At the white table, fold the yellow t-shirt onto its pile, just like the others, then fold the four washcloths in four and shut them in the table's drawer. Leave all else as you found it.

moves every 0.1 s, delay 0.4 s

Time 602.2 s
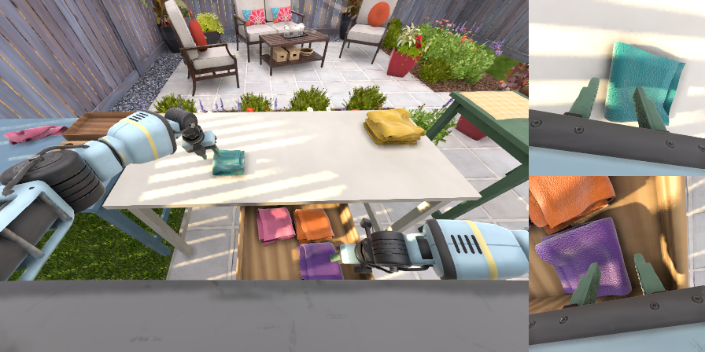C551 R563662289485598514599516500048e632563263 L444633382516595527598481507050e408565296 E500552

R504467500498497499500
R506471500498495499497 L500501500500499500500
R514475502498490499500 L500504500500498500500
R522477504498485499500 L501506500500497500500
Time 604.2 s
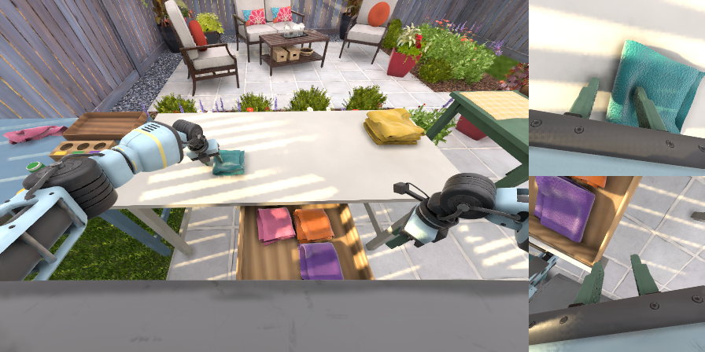C551 R591629293487599493571514569039e643544243 L444643382514595528597481515050e412569296 E500552

L502502500500500498495
L504503500501500495500
L505503501501500494494
L505503501501500494494
L507504501501500494500
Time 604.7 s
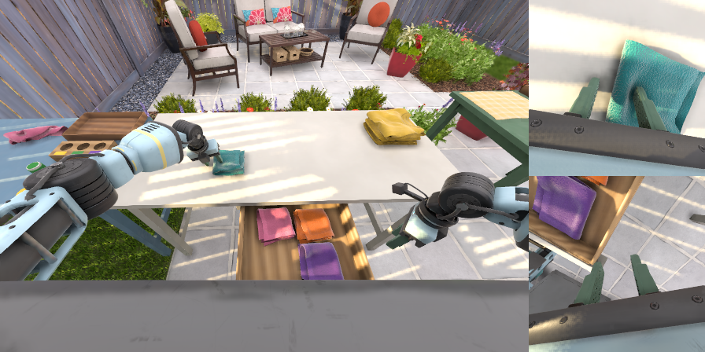C551 R591629293487599493570514570039e643544243 L444643382514595528597481515050e412570296 E500552

L505504501501500494494
L507504501501501493500
L506504501501501493494
L507504501501500491500
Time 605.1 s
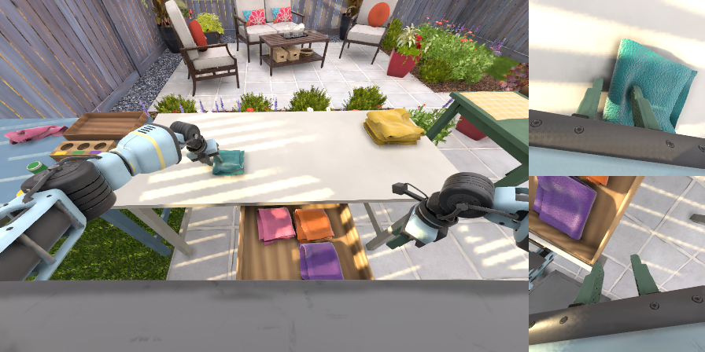C551 R591629293487599493570514570039e643544243 L445642382522593530595473516040e410571295 E500552

L506504501501500490494
L507504501501500493500
L506504501501500496494
L507503501
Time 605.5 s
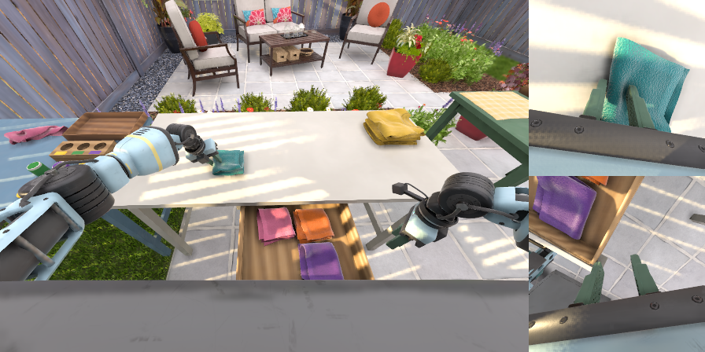C551 R591629293487599493570514570039e643544243 L446642382530590531592465515029e408573294 E500552

L505502501501501499494
hold
L500502500500500499495
hold
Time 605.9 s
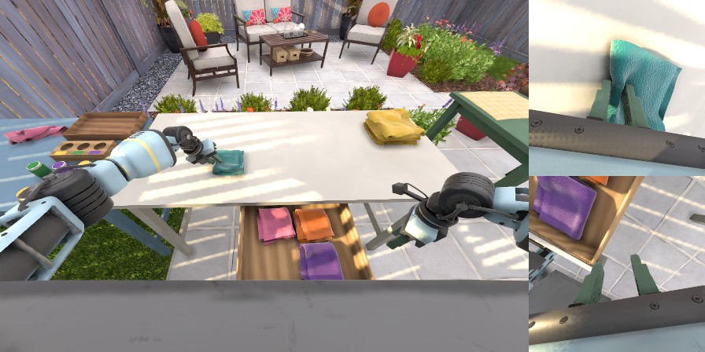C551 R591629293487599493570514570039e643544243 L448642382537587532589457515019e408574293 E500552

L500503500500500500496
hold
L499502499499500501496
hold
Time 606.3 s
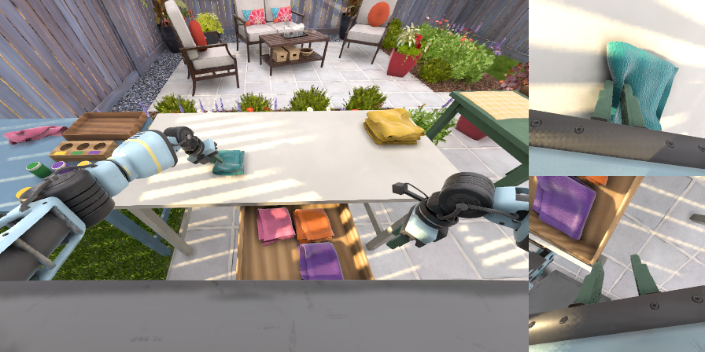C551 R591629293487599493570514570039e643544243 L449642383538587532589456514013e408574293 E500552

L500503500500500500504
L499503500500500500500
hold
hold
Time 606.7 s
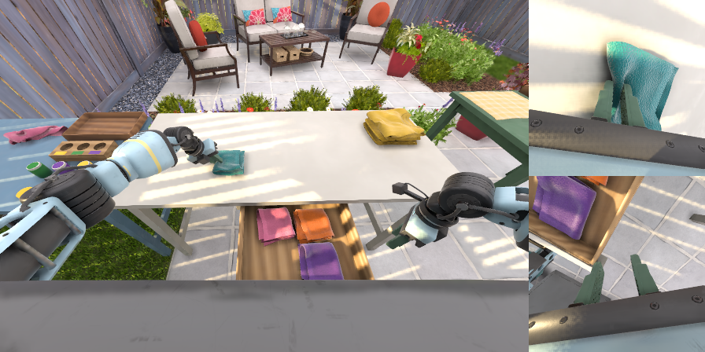C551 R591629293487599493570514570039e643544243 L449642383538587532589456514012e409574293 E500552

L500499499
L500495499499500502500
L501490500499500503500
L502486500500500503500
L502484500500500503504
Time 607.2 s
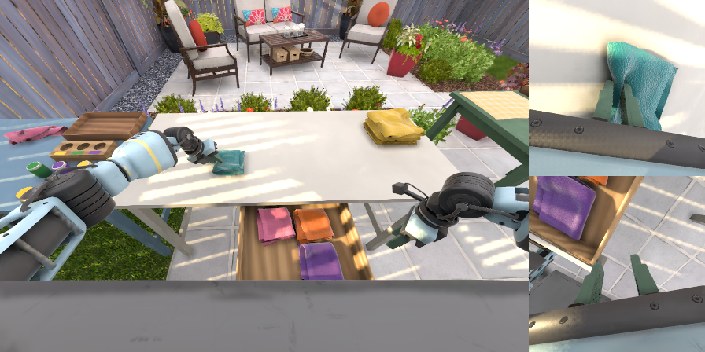C551 R591629293487599493570514570039e643544243 L449642383538586533588456514012e408574293 E500552

L503483500499500504500
L505484500499500504500e500486505
L505485501499500504500
L504488501500500503500
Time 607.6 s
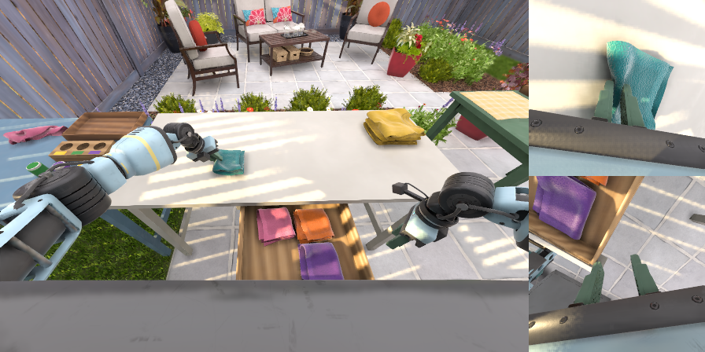C551 R591629293487599493570514570039e643544243 L449637382535588532590459514011e407571294 E500552

L504492500500500502500
L502496500
hold
hold
